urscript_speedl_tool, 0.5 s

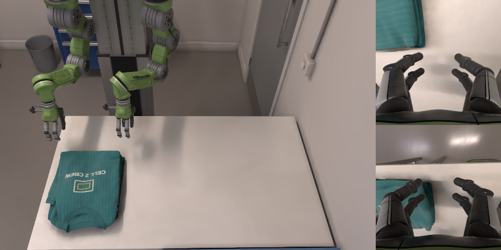R -562 1216 1012, 1 98 -19, 0 19 98, 61, tips 18 -39 147, 18 39 147, -18 39 147, -18 -39 147. L -250 1212 1032, 0 98 -20, 7 19 98, 62, tips 18 39 147, 18 -38 147, -18 -39 147, -18 39 147. Base. Camera 1336, 2 75 66, 100 -3 0

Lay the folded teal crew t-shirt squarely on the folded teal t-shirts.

speedl(in_tool([0.088, -0.005, -0.047, -0.08, 0.00, 0.07]), a=5) # right
rq_move(106) # right
set_thumb([0.000, -0.016, 0.000]) # right
set_index([0.000, 0.017, 0.002]) # right
set_middle([0.000, 0.016, 0.000]) # right
set_ring([0.000, -0.018, 0.000]) # right
speedl(in_tool([-0.097, 0.021, -0.054, -0.08, 0.01, 0.22]), a=5) # left
rq_move(104) # left
set_thumb([0.000, 0.017, 0.000]) # left
set_index([0.000, -0.018, 0.000]) # left
set_middle([0.000, -0.018, 0.000]) # left
set_ring([0.000, 0.018, 0.000]) # left
set_base([0.000, 0.000, 0.000])
